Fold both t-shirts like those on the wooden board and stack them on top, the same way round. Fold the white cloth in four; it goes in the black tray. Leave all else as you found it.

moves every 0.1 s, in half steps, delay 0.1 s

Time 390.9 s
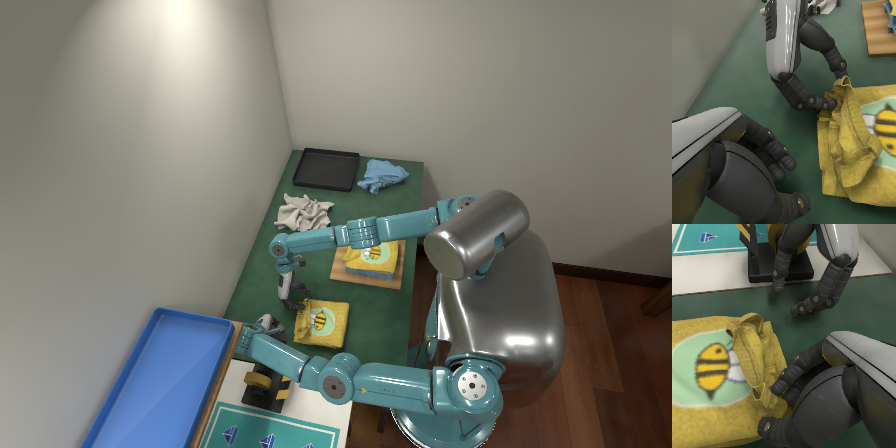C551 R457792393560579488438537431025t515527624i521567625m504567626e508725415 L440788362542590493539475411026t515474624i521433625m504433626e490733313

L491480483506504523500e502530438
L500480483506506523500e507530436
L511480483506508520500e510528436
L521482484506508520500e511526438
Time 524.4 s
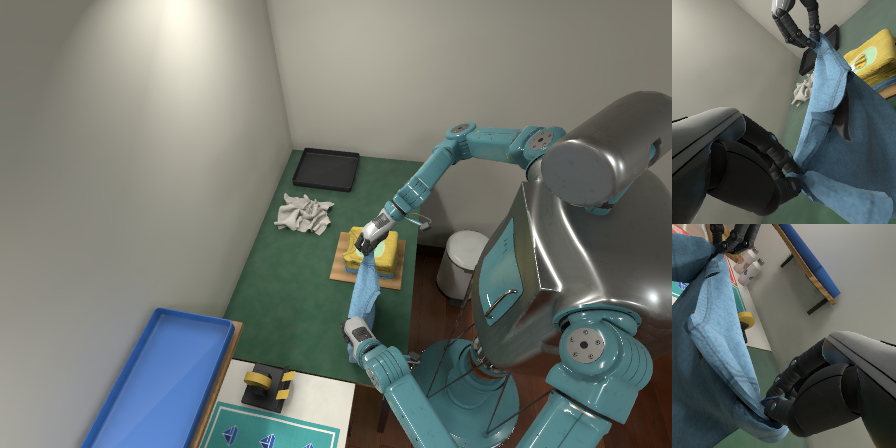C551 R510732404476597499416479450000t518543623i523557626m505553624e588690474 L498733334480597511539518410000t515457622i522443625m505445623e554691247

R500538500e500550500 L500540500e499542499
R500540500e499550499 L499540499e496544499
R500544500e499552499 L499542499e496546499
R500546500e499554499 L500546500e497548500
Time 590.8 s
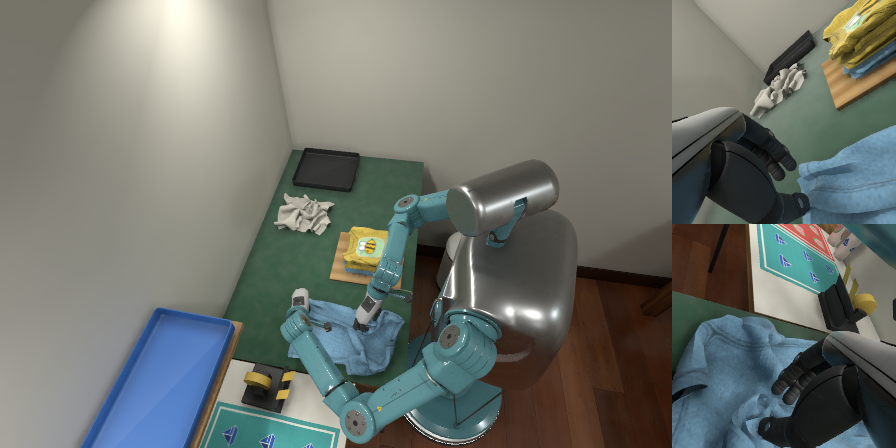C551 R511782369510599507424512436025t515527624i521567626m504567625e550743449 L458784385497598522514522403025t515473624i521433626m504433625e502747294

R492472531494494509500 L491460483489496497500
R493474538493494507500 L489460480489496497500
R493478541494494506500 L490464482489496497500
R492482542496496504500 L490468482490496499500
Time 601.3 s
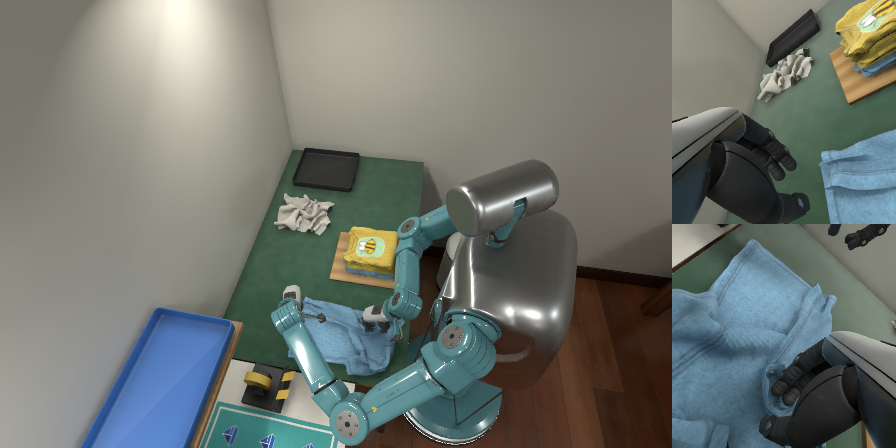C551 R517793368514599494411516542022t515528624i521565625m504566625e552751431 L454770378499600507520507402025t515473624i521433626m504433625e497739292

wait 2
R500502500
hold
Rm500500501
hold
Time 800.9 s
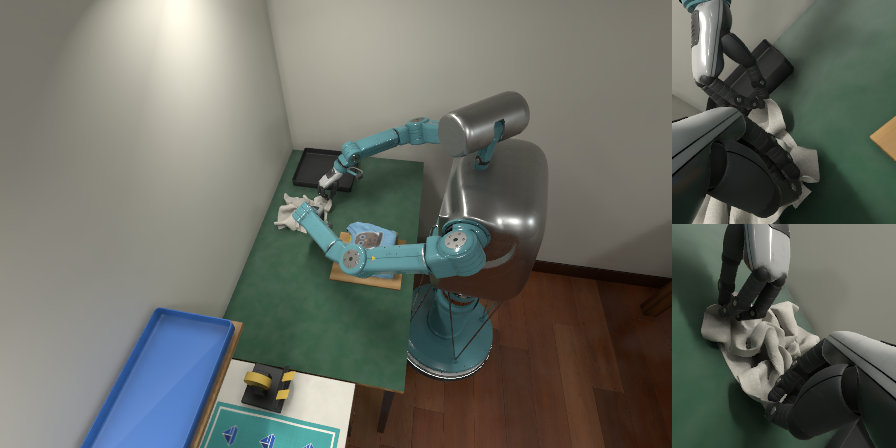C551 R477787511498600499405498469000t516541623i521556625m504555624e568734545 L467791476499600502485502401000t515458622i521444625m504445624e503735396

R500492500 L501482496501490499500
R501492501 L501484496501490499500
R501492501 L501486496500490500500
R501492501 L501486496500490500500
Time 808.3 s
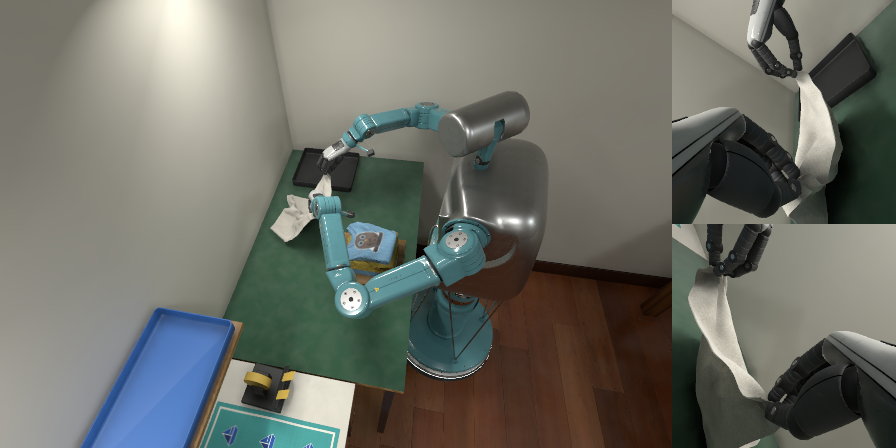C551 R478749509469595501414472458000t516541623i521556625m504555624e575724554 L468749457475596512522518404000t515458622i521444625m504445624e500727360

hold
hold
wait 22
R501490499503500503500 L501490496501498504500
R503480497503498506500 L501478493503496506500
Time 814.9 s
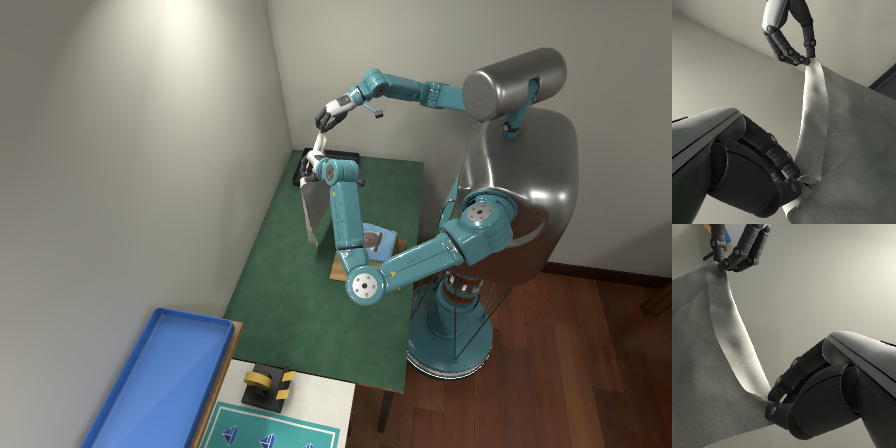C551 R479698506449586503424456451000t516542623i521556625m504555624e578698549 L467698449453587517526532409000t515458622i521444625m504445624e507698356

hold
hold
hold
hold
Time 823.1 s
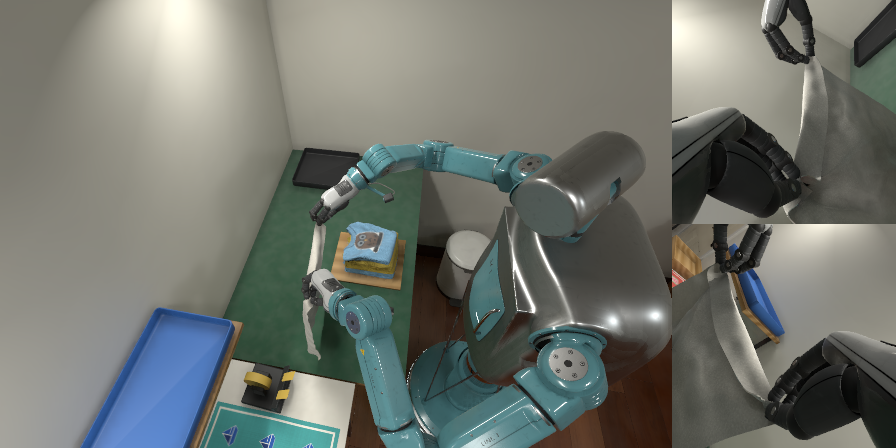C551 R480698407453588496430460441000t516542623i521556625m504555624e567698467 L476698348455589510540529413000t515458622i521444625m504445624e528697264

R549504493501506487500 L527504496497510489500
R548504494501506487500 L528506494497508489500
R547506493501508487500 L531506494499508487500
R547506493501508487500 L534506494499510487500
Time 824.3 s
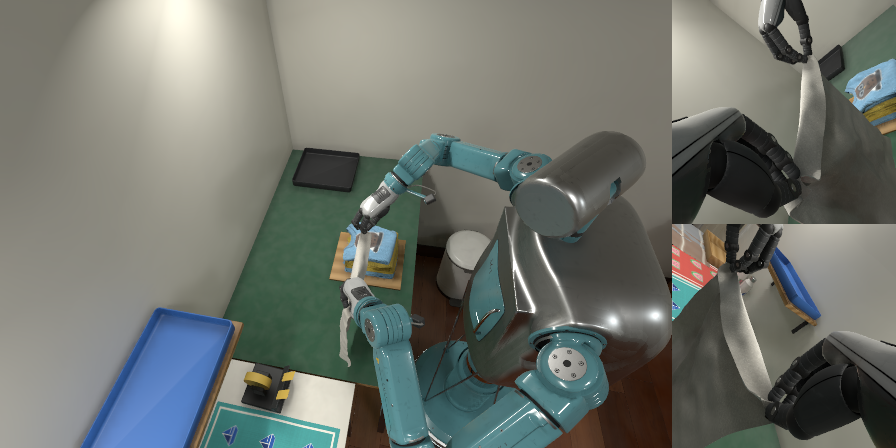C551 R511704403477597499418480446000t516541623i521556625m504555624e572696472 L499704345480597510533517407000t515458622i521444625m504445624e531696258

R537516494499498490500 L540516494496502490500
R528512494499498493500 L531512494497502492500
R520508497500498494500 L524510496499502493500
R510506499
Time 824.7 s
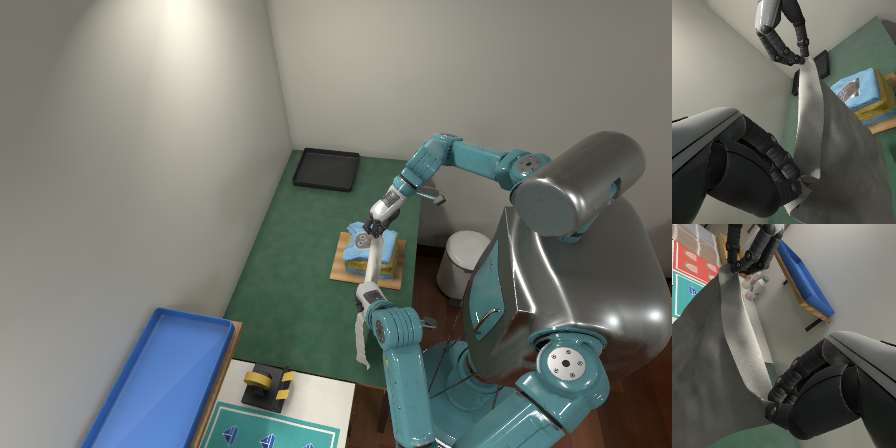C551 R518707401483598498418485445000t516541623i521556625m504555624e574697473 L507707343486599509532513406000t515458622i521444625m504445624e533697255

hold
R500502500499500499500
R500500500 L500500500
hold
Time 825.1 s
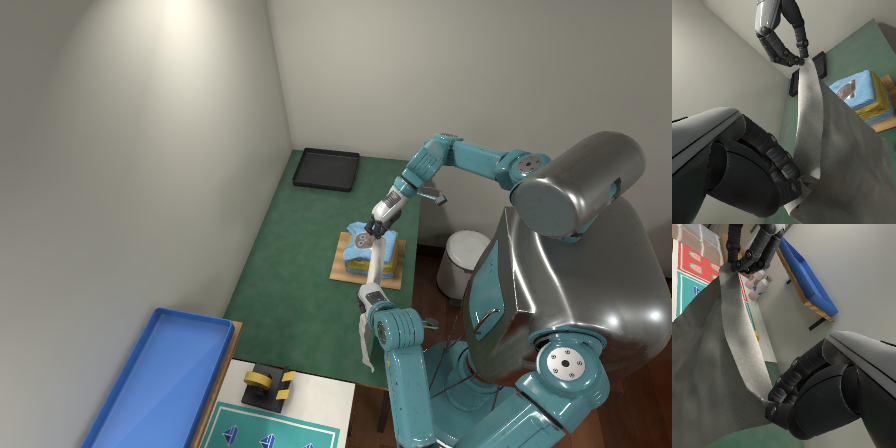C551 R519707401484599498418486445000t516541623i521556625m504555624e575697474 L508707343488599508532512406000t515458622i521444625m504445624e533698255

hold
hold
hold
hold
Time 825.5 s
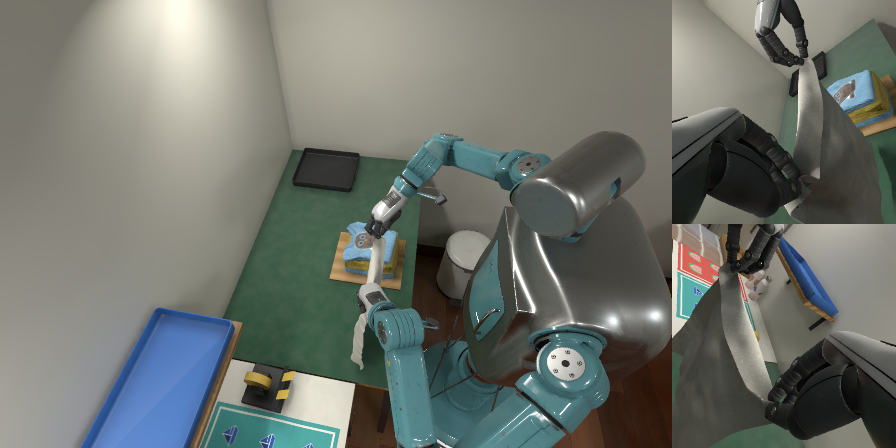C551 R519707401484599498418486445000t516541623i521556625m504555624e575697474 L508707343487599508532512406000t515458622i521444625m504445624e533698255

hold
hold
hold
hold
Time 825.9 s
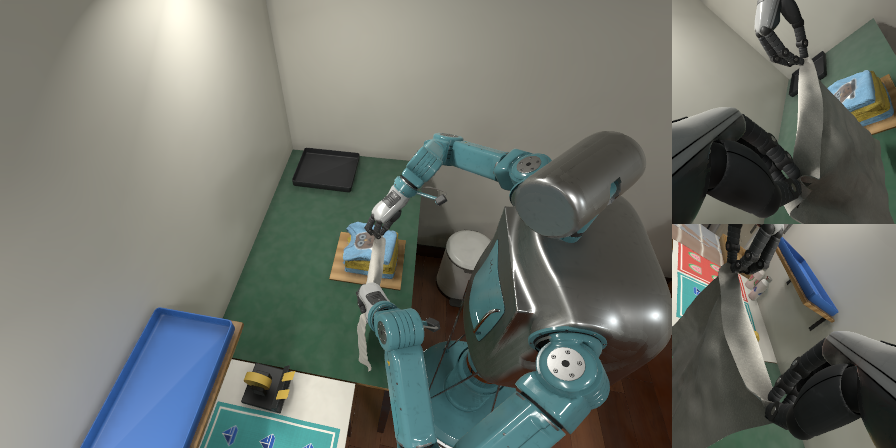C551 R519707401484599498418486445000t516541623i521556625m504555624e575697474 L508707343487599508532512406000t515458622i521444625m504445624e533698255

hold
hold
hold
hold
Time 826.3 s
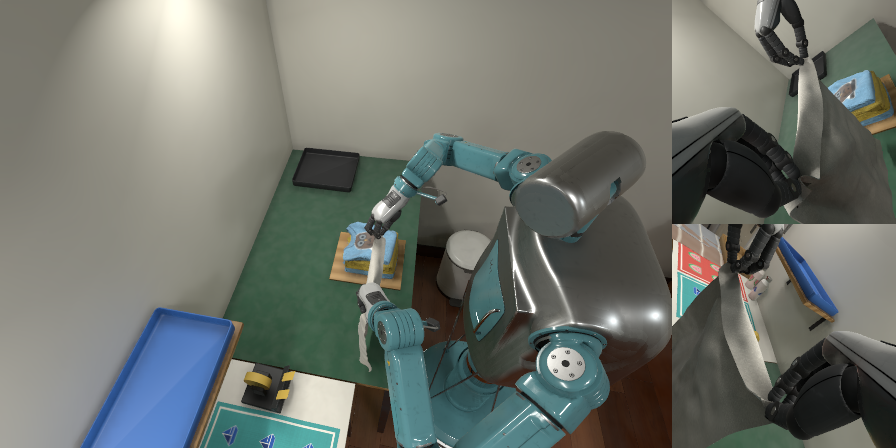C551 R519707401484599498418486445000t516541623i521556625m504555624e575697474 L508707343487599508532512406000t515458622i521444625m504445624e533698255

hold
hold
hold
hold
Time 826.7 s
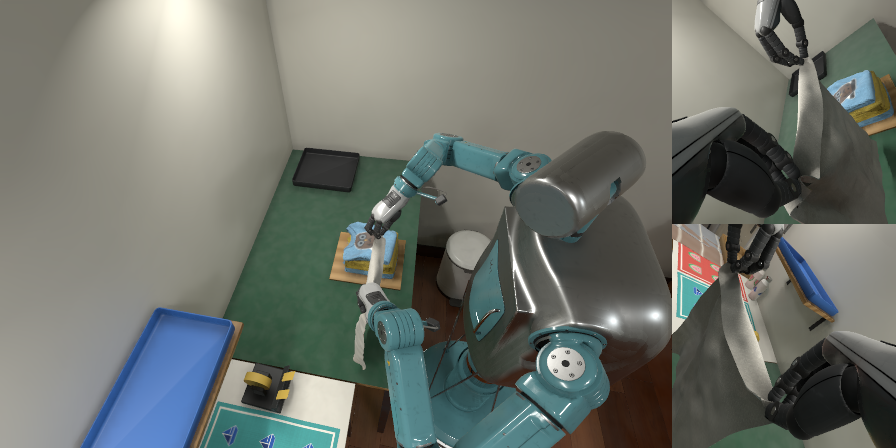C551 R519707401484599498418486445000t516541623i521556625m504555624e575697474 L508707343487599508532512406000t515458622i521444625m504445624e533698255

hold
hold
hold
hold
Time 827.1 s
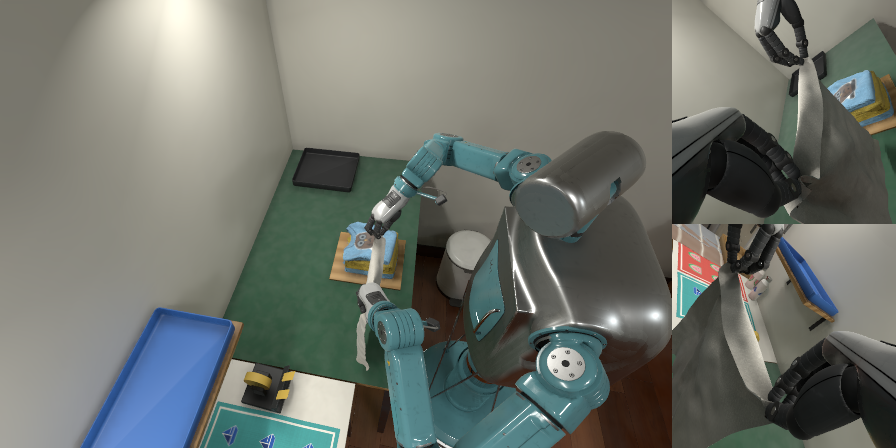C551 R519707401484599498418486445000t516541623i521556625m504555624e575697474 L508707343487599508532512406000t515458622i521444625m504445624e533698255

hold
hold
hold
hold
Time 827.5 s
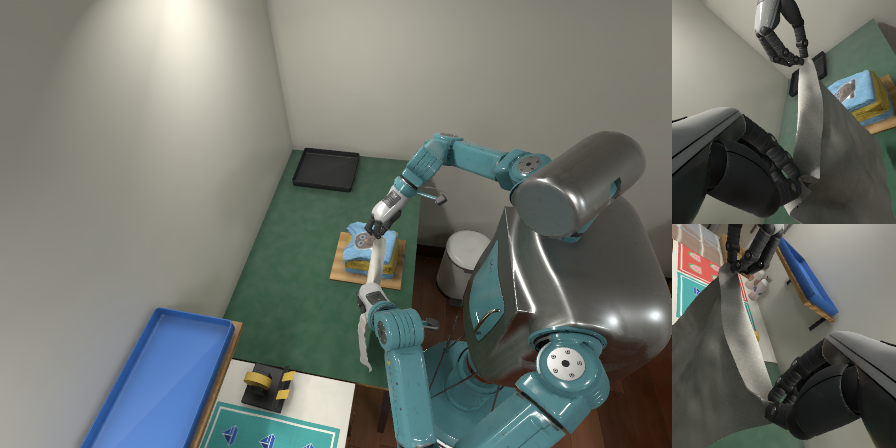C551 R519707401484599498418486445000t516541623i521556625m504555624e575697474 L508707343487599508532512406000t515458622i521444625m504445624e533698255

hold
hold
hold
hold
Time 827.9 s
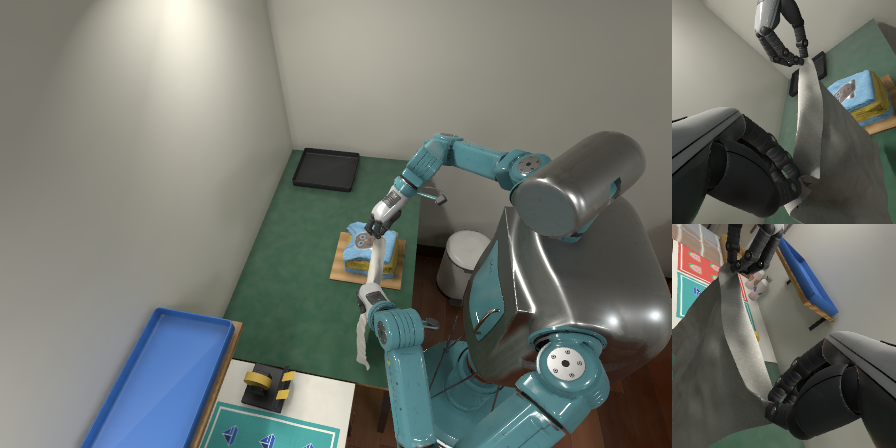C551 R519707401484599498418486445000t516541623i521556625m504555624e575697474 L508707343487599508532512406000t515458622i521444625m504445624e533698255

hold
hold
hold
hold
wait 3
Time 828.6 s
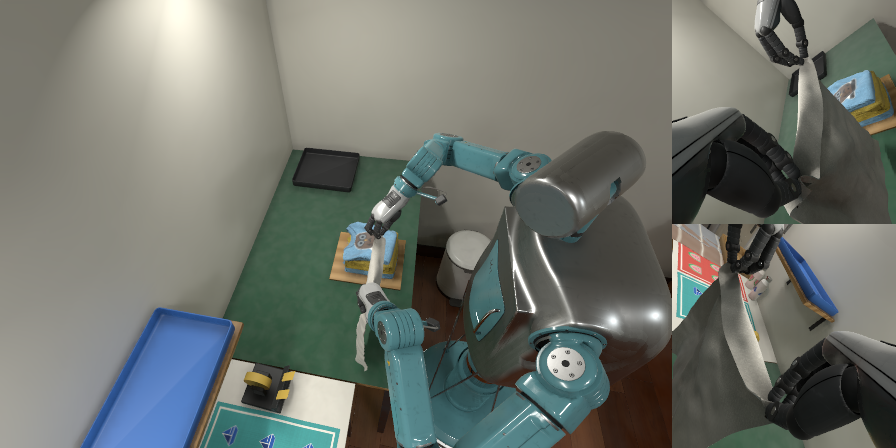C551 R519707401484599498418486445000t516541623i521556625m504555624e575697474 L508707343487599508532512406000t515458622i521444625m504445624e533698255

hold
hold
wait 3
R501502499 L503510500
R503502497 L504520499
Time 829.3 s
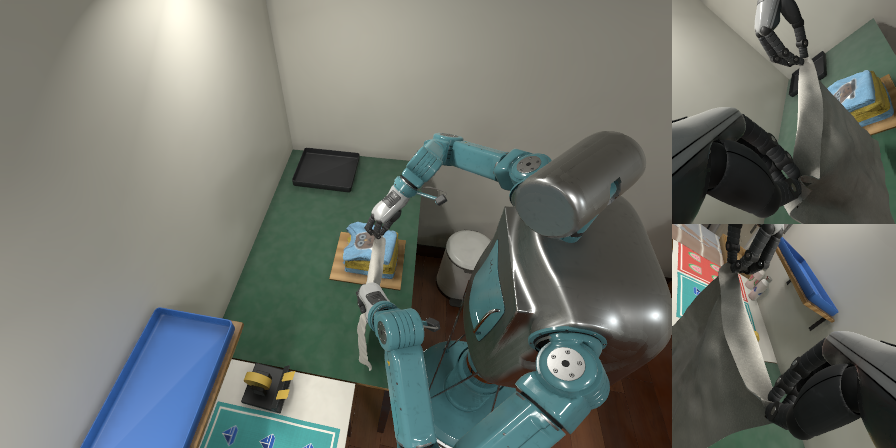C551 R519707401484599498418486445000t516541623i521556625m504555624e575697474 L508707343487599508532512406000t515458622i521444625m504445624e533698255

R506506497 L504530499
R506512497 L504536499500500497500
R503516497500500497500 L503538500
R499518499 L500538500
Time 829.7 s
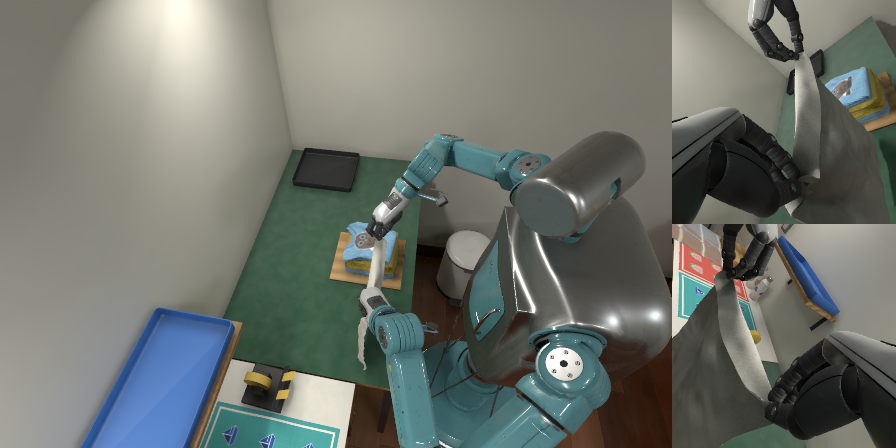C551 R520709401484599498418486445000t516541623i521556625m504555624e575698474 L509713343488599508532512406000t515458622i521444625m504445624e536700253

R492524500 L493536501
R484530504 L486536503
R479532504 L479532504
R475532506 L475530506
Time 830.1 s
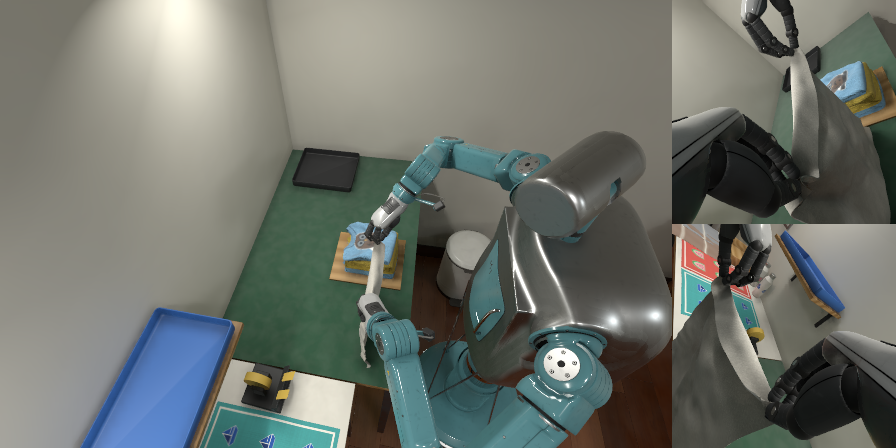C551 R518714401486599498418487445000t516541623i521556625m504555624e576700473 L508721343489599508532512406000t515458622i521444625m504445624e538704253

R473528504 L475530506
R472528506499502501500 L473528504
R472528506 L472526506
R472526506 L472526506
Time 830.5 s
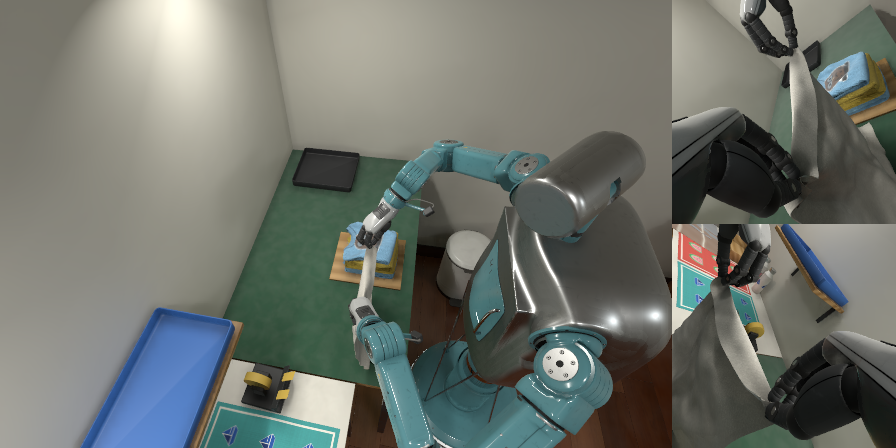C551 R513720402486599497418487445000t516542623i521556625m504555624e577703472 L502727344489599508532512406000t515458622i521444625m504445624e538706254

R472524506501500501500 L469526506
R470524507 L469526506
R469524506 L469524506
R469526506 L469524506500500503500
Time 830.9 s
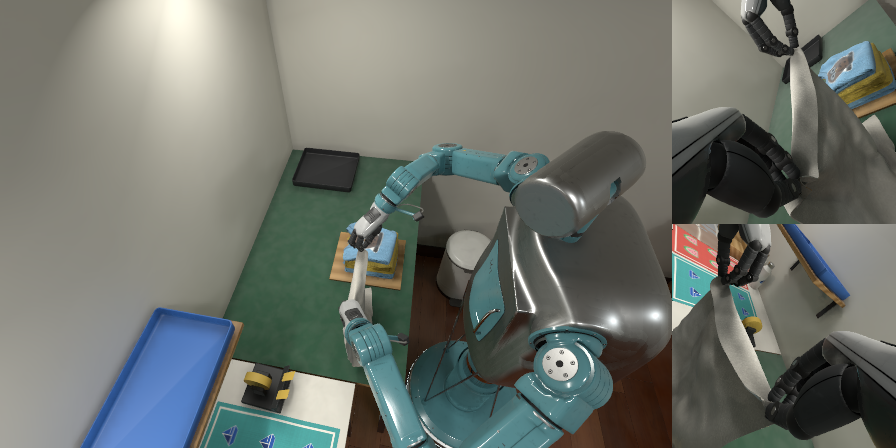C551 R506725403485599498418486445000t516542623i521556625m504555624e577705471 L496732346489599508532511406000t515458622i521444625m504445624e538708257

R469524506500502503500 L469524506
R469524506 L469524506
R469524506 L469524506
R469524506 L469524506
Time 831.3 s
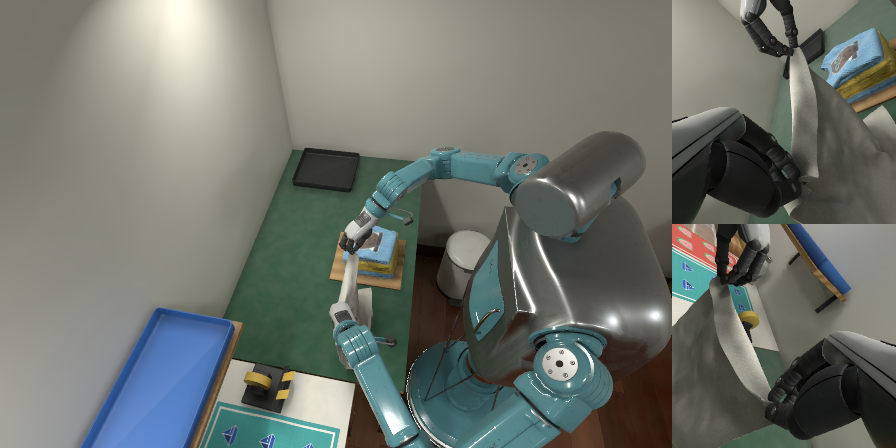C551 R500730404484599498417486446000t516542623i521556625m504555624e575707469 L489737347488599508532512406000t515458622i521444625m504445624e537710260

R469526506 L469524506
R470526507 L472526506501500501500
R472526506500502503500 L472526506
R472526506 L472526506500500503500
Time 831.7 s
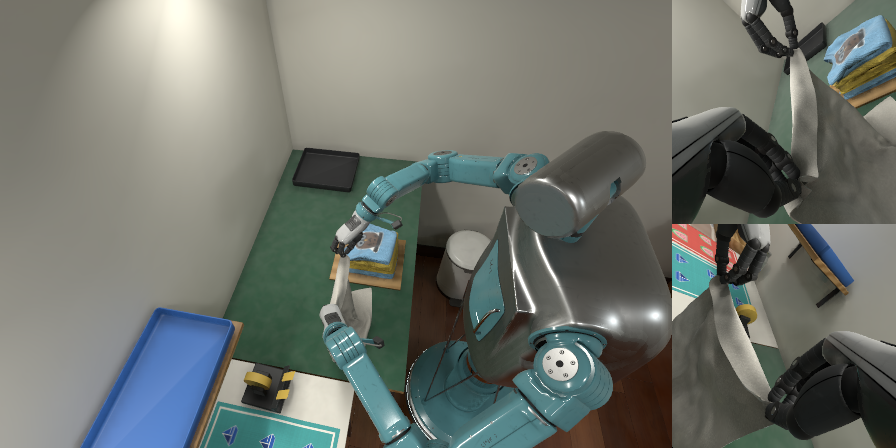C551 R493736406484599498417486446000t516542623i521556625m504555624e574709466 L483743348488599509532512406000t515458622i521444625m504445624e535711264

R472526506 L470526504
R472526506 L470526504500500503500
R470526504500500503500 L472526506500502503500
R472526506 L472526506
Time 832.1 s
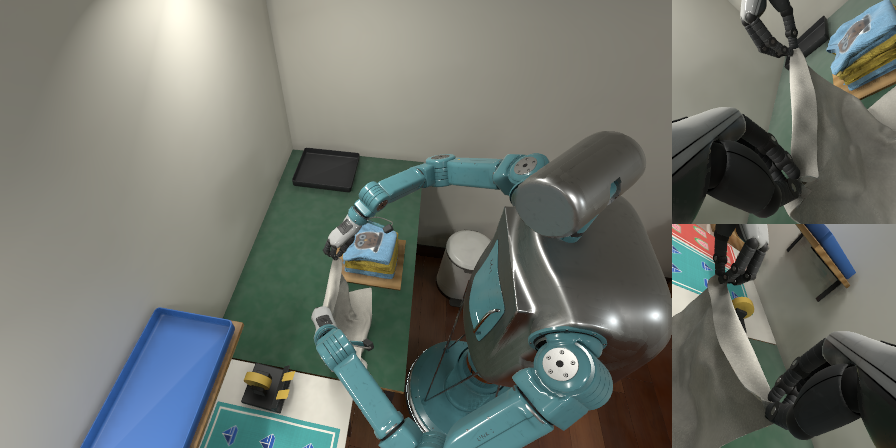C551 R487741407483599498417485446000t516542623i521556625m504555624e572711463 L477748349487599509532513406000t515458622i521444625m504445624e534712268

R472526506500502503500 L472526506500500503500
R472526506 L469526506500500503500
R470526507 L470526504
R469526506501500501500 L470526504500502503500
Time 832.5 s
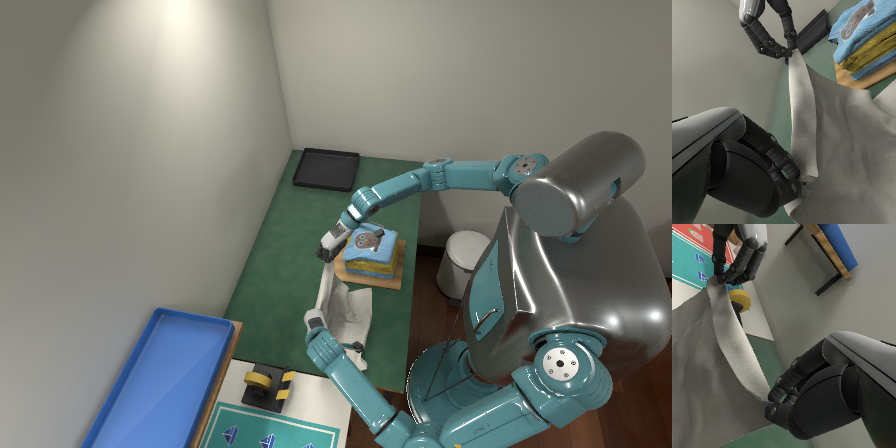C551 R481747408482598498417483447000t516542623i521556625m504555624e570712460 L470754350485598509531513406000t515458622i521444625m504445624e533713272

R472526506501500504500 L472526506
R473526504 L472526506
R473528507 L472526506500500503500
R472526506501502501500 L472526506
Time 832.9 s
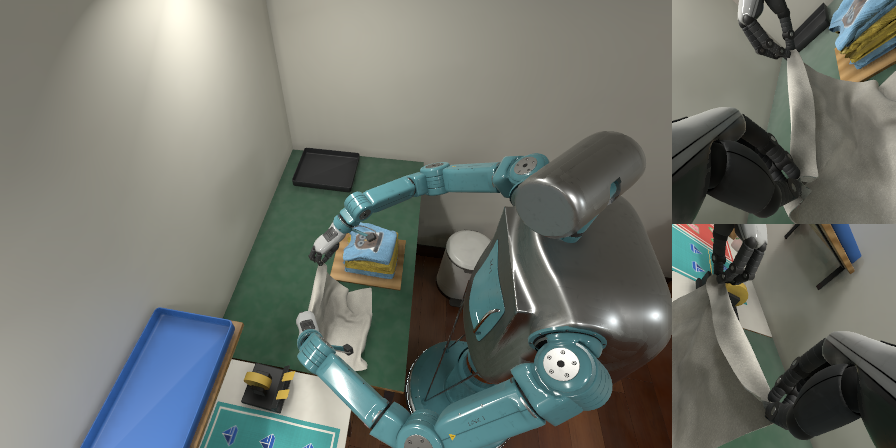C551 R475752409480598499417482447000t516542623i521556625m504555624e567713457 L464760351484598509529513405000t515458622i521444625m504445624e531714278

R473524504 L473524504
R476522504 L476520504501500501500
R482516504500500503500 L482516504
R487512501 L489514503
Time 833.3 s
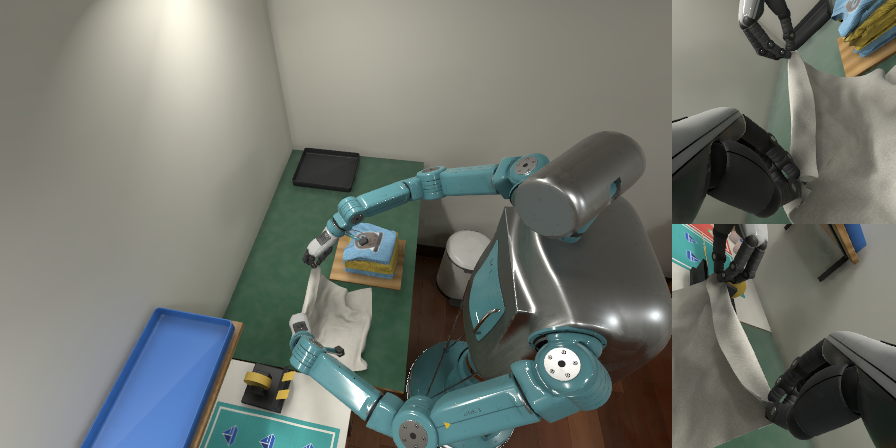C551 R469758410480598499417482447000t516542623i521556625m504555624e564714453 L459765352483598510529514405000t515458622i521444625m504445624e530714285

R493506501 L493506501499500501500
L497502500
hold
hold
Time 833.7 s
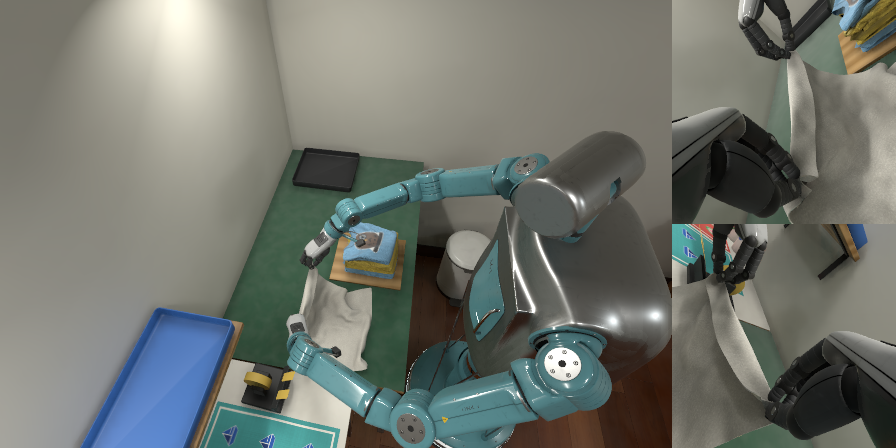C551 R467759410479598499417481447000t516542623i521556625m504555624e563714451 L457766353483598509529514405000t515458622i521444625m504445624e529713287

hold
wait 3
R494502503 L494500500500500503500
R487504504501500504500 L487502501501500504500
R480506503501500507500 L479504504501498507500
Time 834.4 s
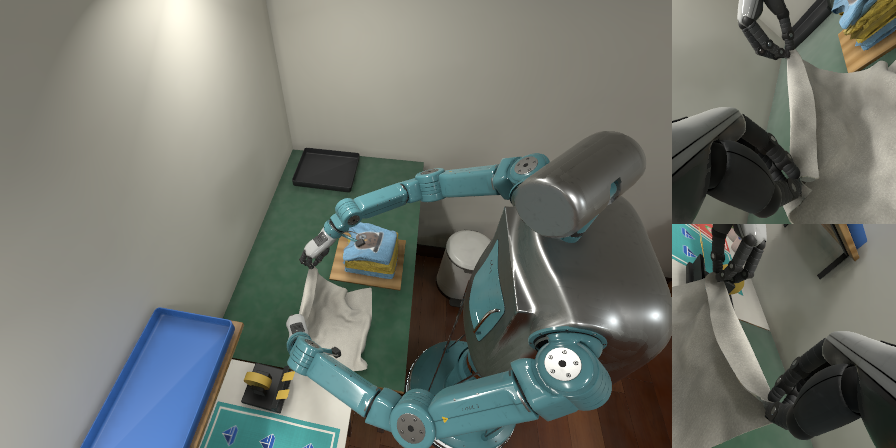C551 R467759411478598499417481447000t516542623i521556625m504555624e563714451 L456766353481598509529515405000t515458622i521444625m504445624e529714287

R476508504500500508500 L475506506503498508500
R473506504501500510500 L473506504503498508500
R472506506501502510500 L473506504501498510500
R473506504503500508500 L473504504501498510500
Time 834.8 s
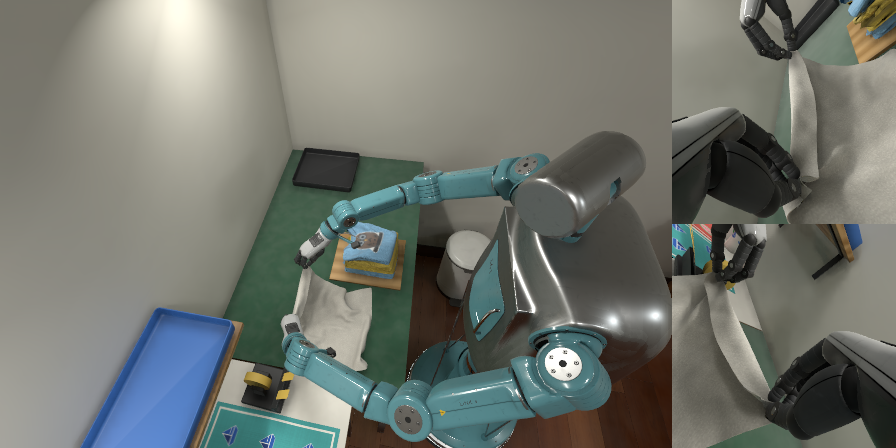C551 R461761411472596500418476447000t516542623i521556625m504555624e562714449 L451768354476596511529518406000t515458622i521444625m504445624e528713291

R472506506503500508500 L475504506503498511500
R472506506501500510500 L475504506504496510500
R472506506501500510500 L476506504503496508500
R475506506501500510500i499491497 L473504504503496508500
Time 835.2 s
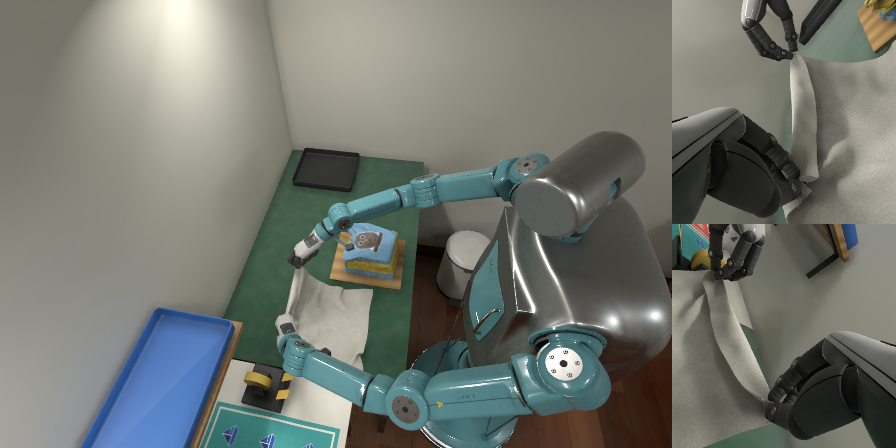C551 R455762413466594501420472447000t516542623i521556625m504555624e559713445 L445768355469594512530522407000t515458622i521444625m504445624e527712296

R475504506503500508500 L475504503501498510500
R475504506503500508500t501511496 L476502504501498510500
R476504504501500507500 L479502504501498507500
R483504503501502507500 L483504503500496506500
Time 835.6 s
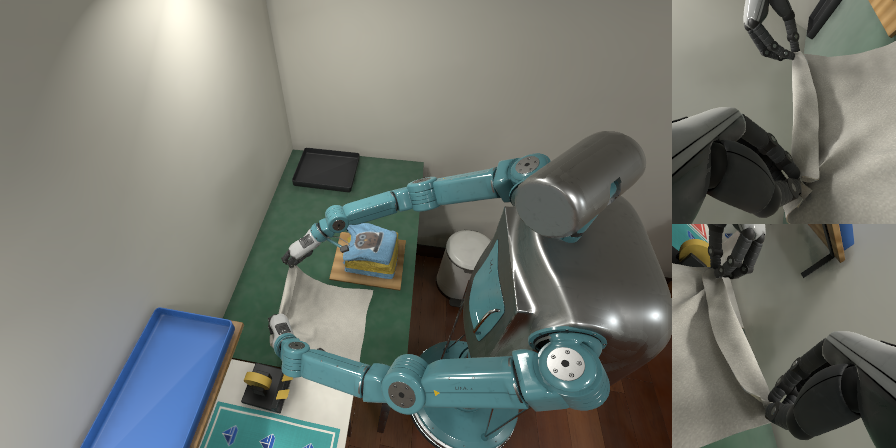C551 R450763414460592503422468446000t516541623i520556625m504555624e556712441 L440769356463592513529525408000t515458622i521444625m504445624e526709303

R487502504 Le489464540
R493502501 L496502501
L500500503501500501500e496486516
hold
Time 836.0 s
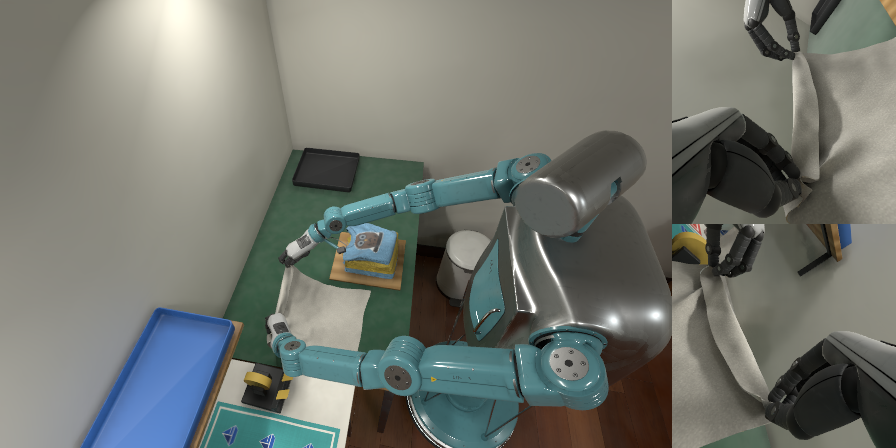C551 R447763414458591503422466447000t516541623i520556625m504555624e554711437 L438769356461591513530526408000t515458622i521444625m504445624e524702310

L500498500500500500500
hold
hold
hold
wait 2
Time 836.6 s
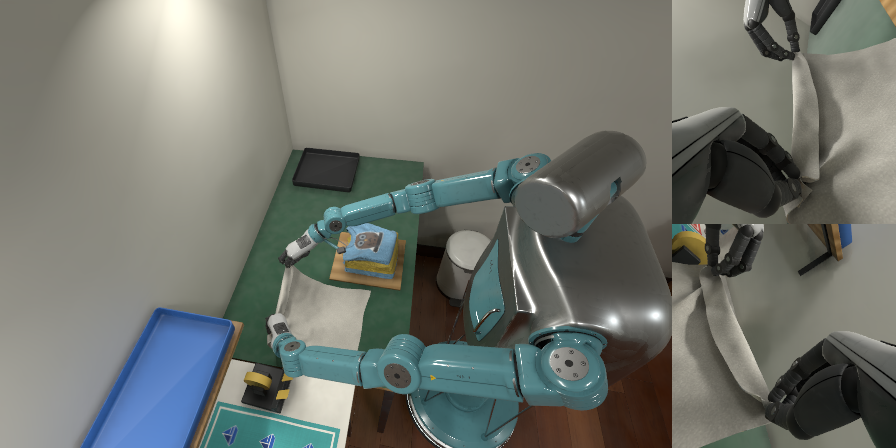C551 R447763414458591503422466447000t516541623i520556625m504555624e554711437 L438769356461591513530526408000t515458622i521444625m504445624e524702311

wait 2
R508494497499498499500 L497492494499500499500e505528466
R518488496499498496500 L511488494499502496500e512552433
R530484496499500493500e517500540 L530490496499502490500e517550424
R537482494499500490500 L538486498499502487500e512530433
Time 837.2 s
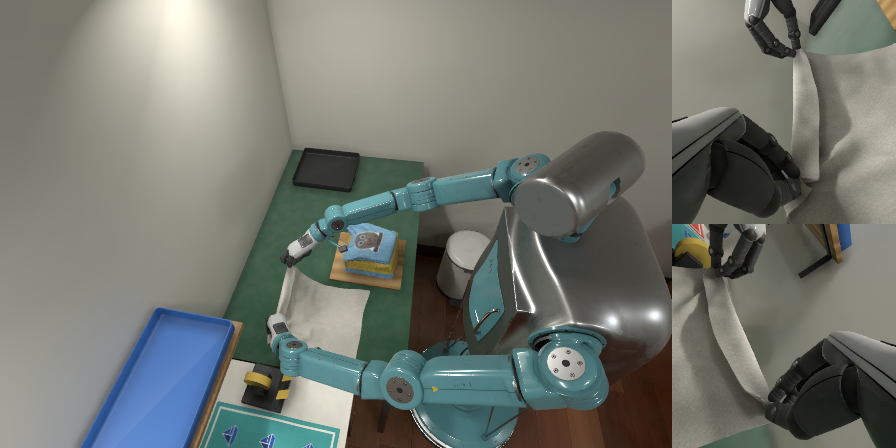C551 R450762414460592502422467446000t516541623i520556625m504555624e555712440 L439768355463592513530525408000t515458622i521444625m504445624e525707305

R540484494499500487500 L538486496499502487500e508516446
R540486494499500487500 L537488494497502489500e507510456
R538488493497500489500 L535490493497502489500e505506463
R541492493497498489500 L535494493497504489500e504506467
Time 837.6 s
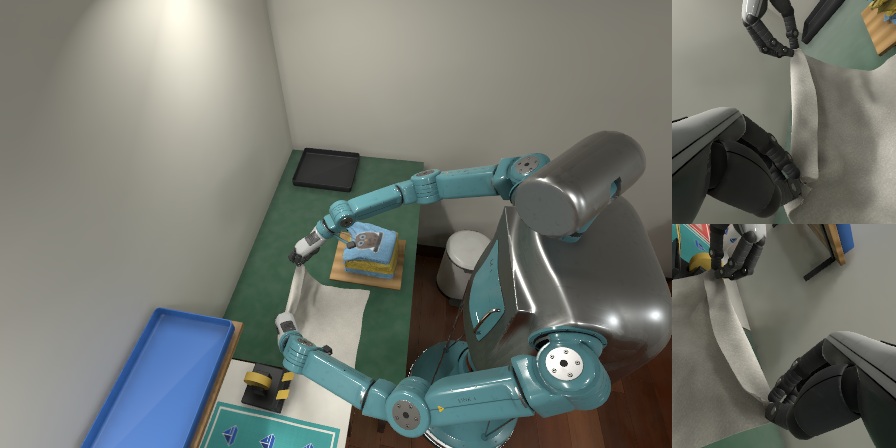C551 R458759412467594502420473447000t516541623i520556625m504555624e559712448 L447765354471595511531520407000t515458622i521444625m504445624e527711293

R540494494497500489500 L534496494499504487500
R540498494497502489500 L534498494499502487500
R541502493497504489500 L534502494497502489500
R541504493496504490500 L537504494499504490500
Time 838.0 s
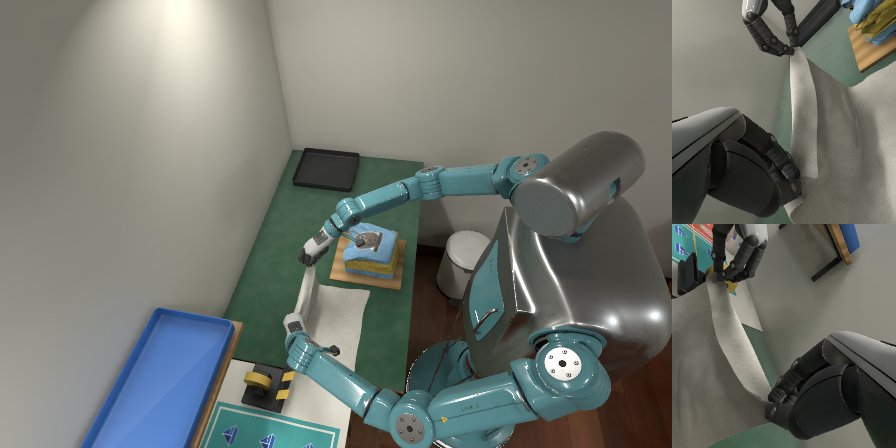C551 R467758411475597500417479448000t516541623i520556625m504555624e564713453 L455765353479597510531516406000t515458622i521444625m504445624e529713286

R541508493496504490500 L537506494499504490500
R540510494497506489500 L535506496499502490500
R540512494499506490500 L534510494497502489500
R540512494497506492500 L533510496499502490500
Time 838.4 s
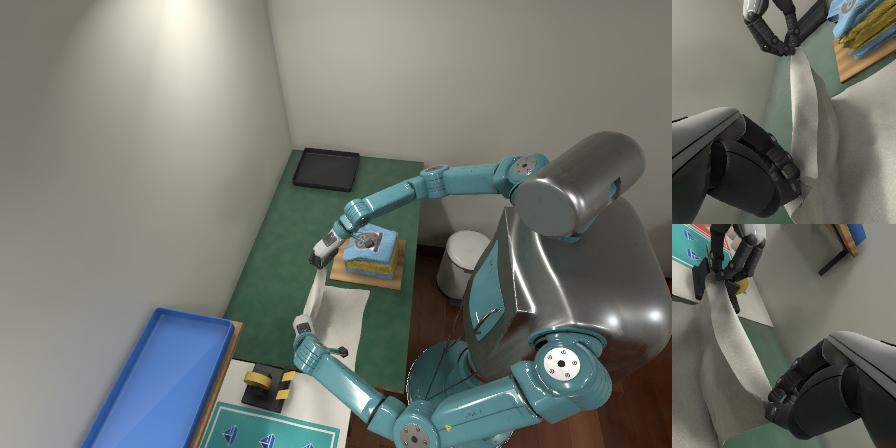C551 R476760410482598499414484452000t516541623i520556625m504555624e568715456 L463766352486599509530513405000t515458622i521444625m504445624e530714282

R538514493497506492500 L533512496499502493500
R537516494499508493500 L533514496499502493500
R537522494499510493500 L530518496499502493500
R535526496499510493500 L528520497499500493500
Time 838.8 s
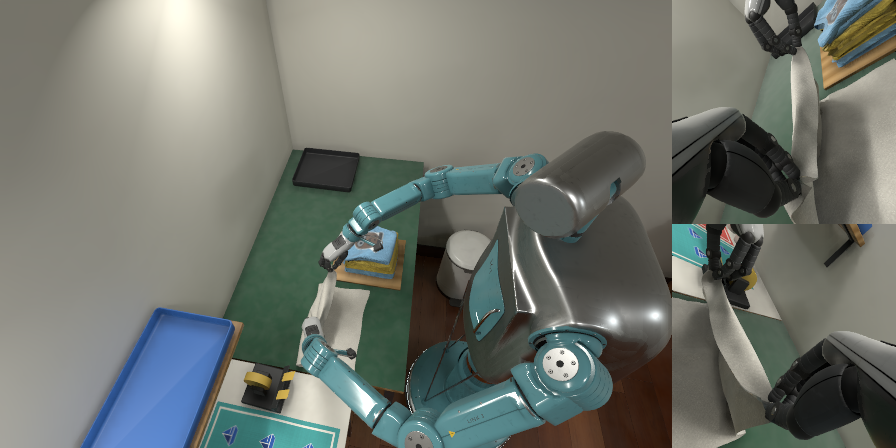C551 R484763408487599498411488457000t516541623i520556625m504555624e573718458 L470769351492599508529510405000t515458622i521444625m504446624e533716279

R533526496499510493500 L530524496499500493500
R533528496499510493500 L527524496499500493500
R531530494499510493500 L525524494499500493500
R530532496499510496500 L525524497
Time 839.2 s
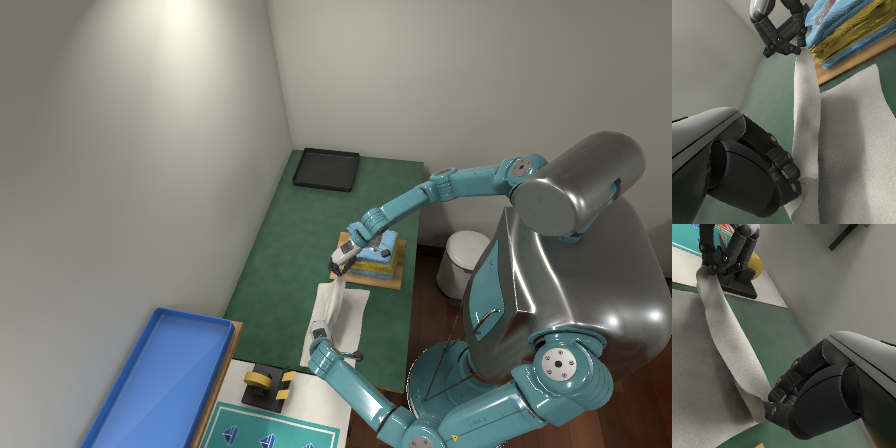C551 R491769407492600498407492464000t516541623i520556625m504555624e577721458 L476774350497600507530507405000t515458622i521444625m504446624e535718277

R527532496499510496500 L523524497499500496500
R527534496499512496500 L521524496499500496500
R523532497500512494500 L520524497
R520530497500510497500 L516520498500500497500
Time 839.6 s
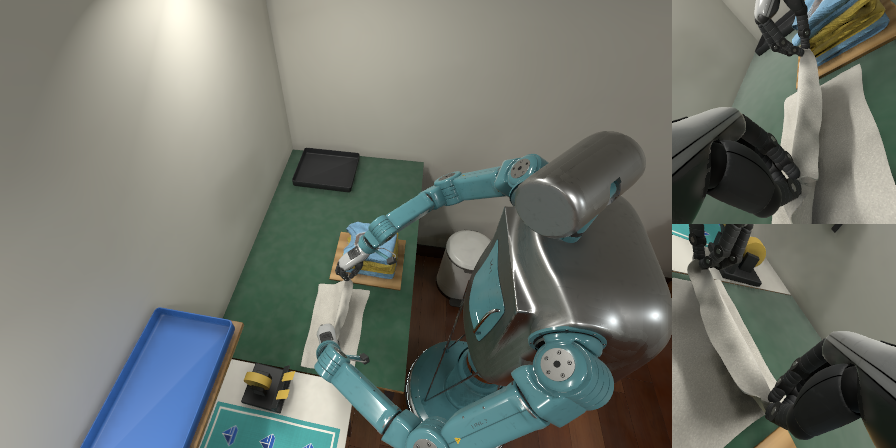C551 R497776407495600497404494472000t516541623i520556625m504555624e582725457 L481779349500600506530506405000t515458622i521445625m504446624e537720276

R514524497500506497500 L513516499
R508518497500504497500 L508512500500500497500
R504510499 L504508499
R501504499500502500500
